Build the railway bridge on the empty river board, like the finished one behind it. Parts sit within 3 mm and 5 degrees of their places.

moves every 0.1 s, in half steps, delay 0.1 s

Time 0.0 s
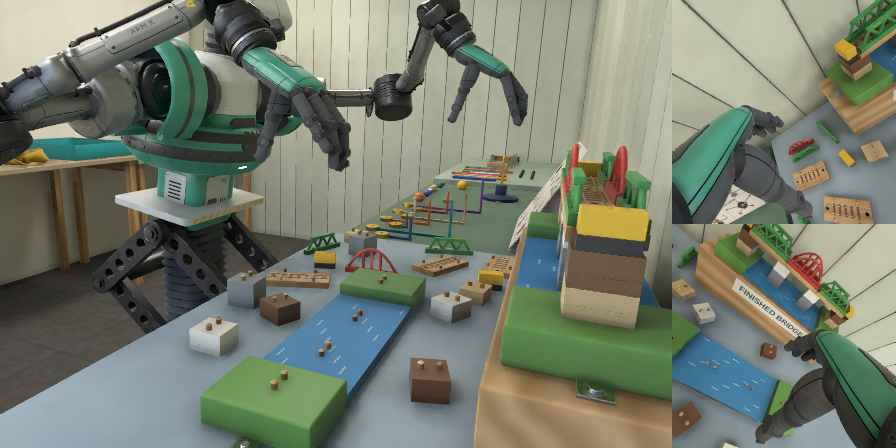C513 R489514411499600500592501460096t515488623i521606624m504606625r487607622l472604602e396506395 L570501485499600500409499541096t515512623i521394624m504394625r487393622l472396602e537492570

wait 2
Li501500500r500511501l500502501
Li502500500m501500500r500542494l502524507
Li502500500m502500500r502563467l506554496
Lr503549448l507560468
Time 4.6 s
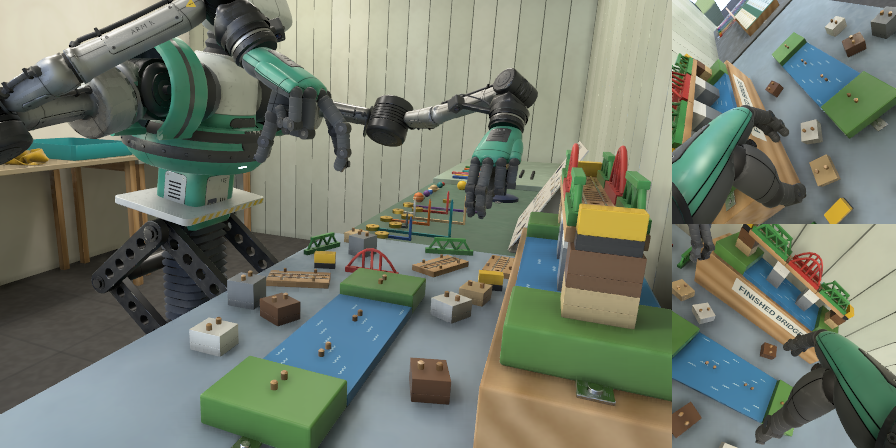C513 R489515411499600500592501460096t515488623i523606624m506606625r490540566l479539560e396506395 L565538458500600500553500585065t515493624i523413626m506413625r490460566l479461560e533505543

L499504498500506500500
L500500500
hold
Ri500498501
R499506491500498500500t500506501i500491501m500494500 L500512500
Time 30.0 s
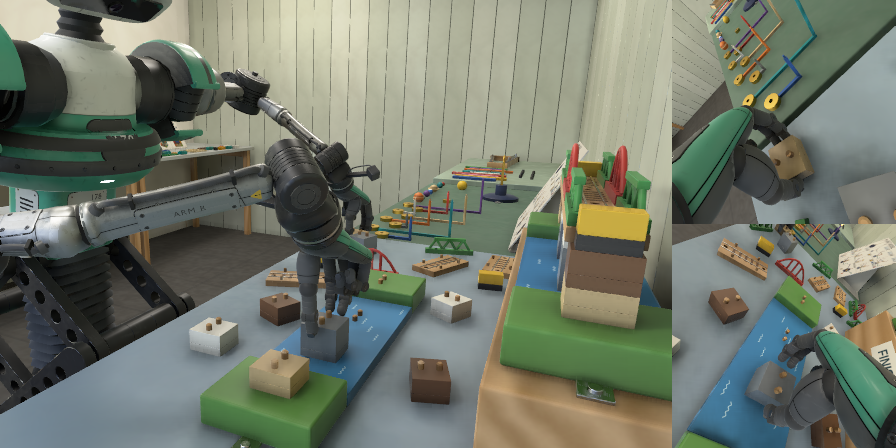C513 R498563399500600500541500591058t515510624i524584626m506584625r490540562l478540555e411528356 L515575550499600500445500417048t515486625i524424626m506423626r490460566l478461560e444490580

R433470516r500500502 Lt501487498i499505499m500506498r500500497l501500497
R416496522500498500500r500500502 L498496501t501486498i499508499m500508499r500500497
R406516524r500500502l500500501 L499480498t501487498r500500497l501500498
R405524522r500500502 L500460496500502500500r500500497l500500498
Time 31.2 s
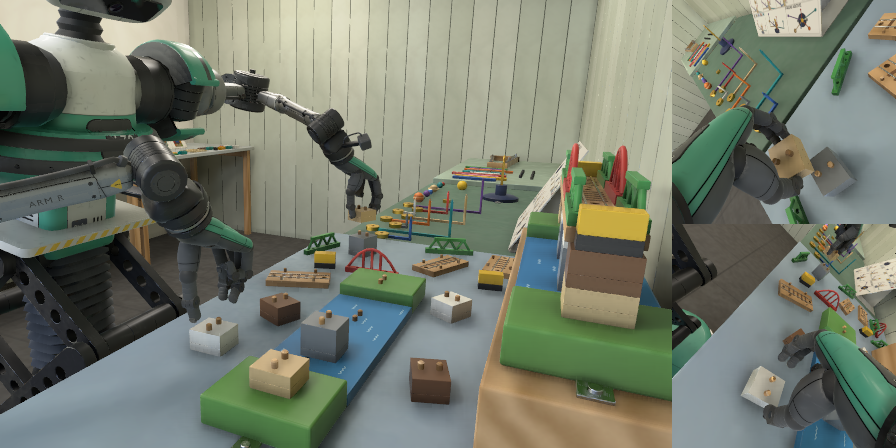C513 R459564408501600500539500592059t515510624i524584626m506584625r490540566l479539560e380527345 L517556530499600501423500436045t515484624i524424626m507423626r490459557l478459552e446490579

L507498412500538500500r499498499
L505498412500538500500
L506498414498536501500
L508498414497536499500
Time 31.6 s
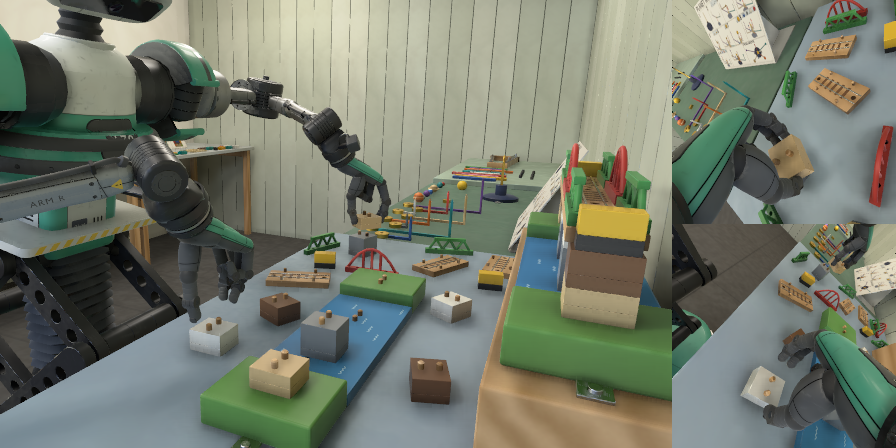C513 R460564408500600500539500592059t515510624i524584626m506584625r490540566l479539560e381527345 L519556511499600501408500460045t515484624i524424626m506424625r490457556l478459551e456494575

L508498414499536498500e544514470
L505498412500536500500
R500500500 L505496412500536500500
L505500412500536500500
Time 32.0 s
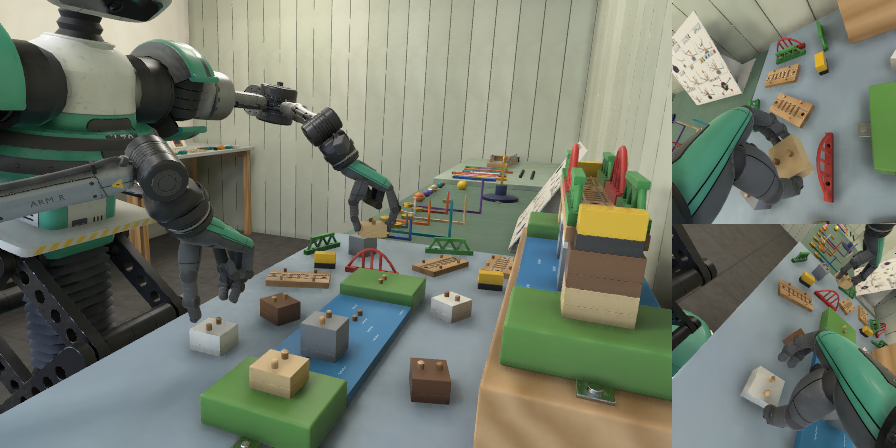C513 R460564408500600500539500592059t515510624i524584626m506584625r490540566l479539560e381527345 L520556493500600501401500485045t515484624i524424626m506424625r490457556l478459551e465498568

L506502414499536498500
L506502414497536499500
L506504414497536499500
L506506414500536500500e536508453
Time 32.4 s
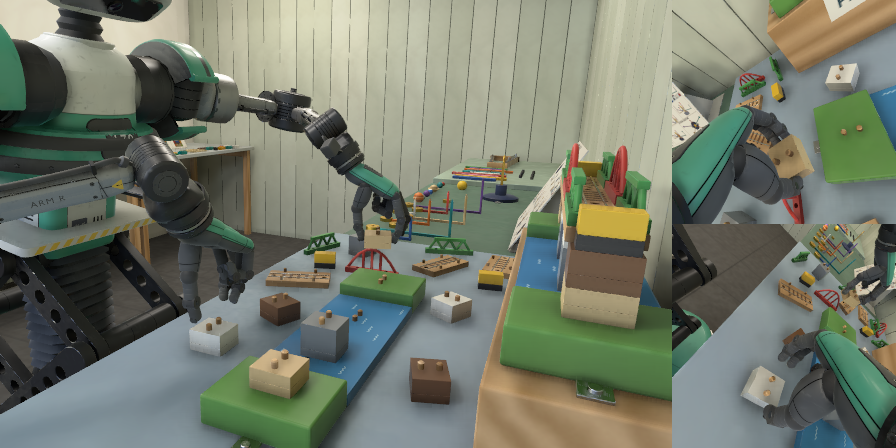C513 R460564408500600500539500592059t515510624i524584626m506584625r490540566l479539560e381527345 L522556474500600501401500512045t515484624i524424626m506424625r490457556l478459551e474502559

L505510421500534500500
L505512432499528498500
L504522455499518498500
L503526477500510500500
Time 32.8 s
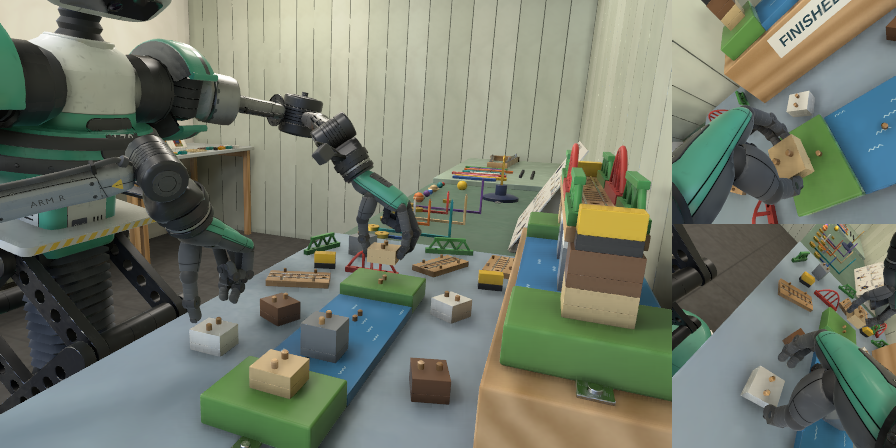C513 R460564408500600500539500592059t515510624i524584626m506584625r490540566l479539560e381527345 L523559457500600501407500536045t515484624i524424626m506424625r490457556l478459551e481504549

L499518492498504501500
hold
hold
hold
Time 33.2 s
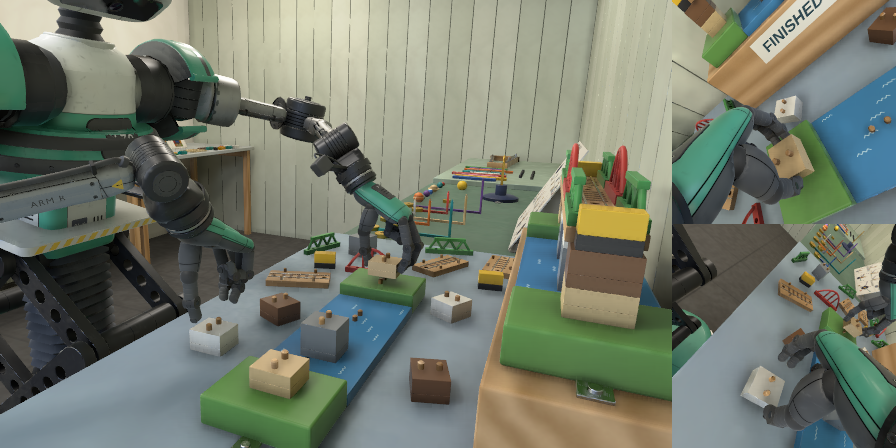C513 R460564408500600500539500592059t515510624i524584626m506584625r490540566l479539560e381527345 L523562454500600500408500540045t516484624i524424626m506424625r490457556l478459551e482506547

hold
hold
L498504501502500499500
L494508501503502501500
L493510499
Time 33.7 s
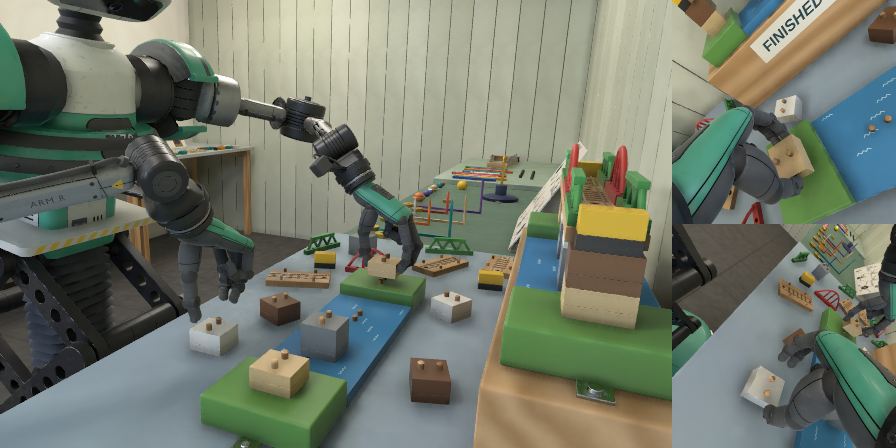C513 R460564408500600500539500592059t515510624i524584626m506584625r490540566l479539560e381527345 L523563454500600501408500540045t516484624i524424626m506424625r490457556l478459551e482506547

L497512499
L500514500
L500514500
L500508500
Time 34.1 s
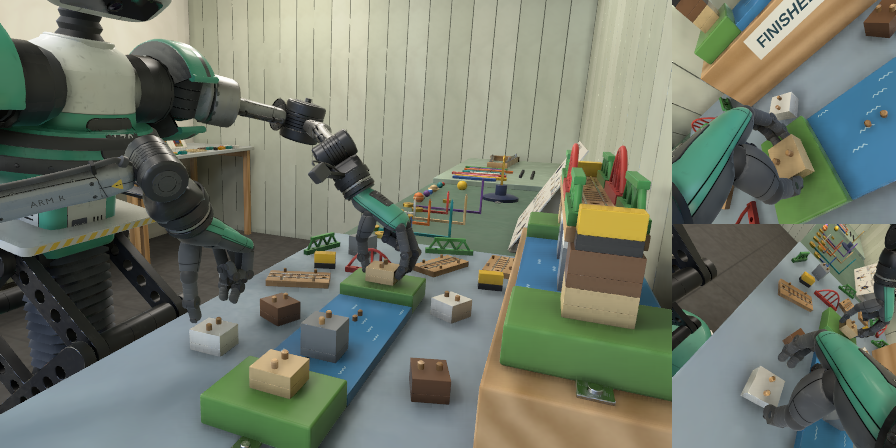C513 R460564408500600500539500592059t515510624i524584626m506584625r490540566l479539560e381527345 L522566454499600501409499541045t516484624i524424625m506424625r490457556l478459551e482507546

hold
hold
R500522500t500504500i500496500m500496500 Lt500493499i499503499m500503499
R501544502501498502500 Lt499500500i500501500m500501500
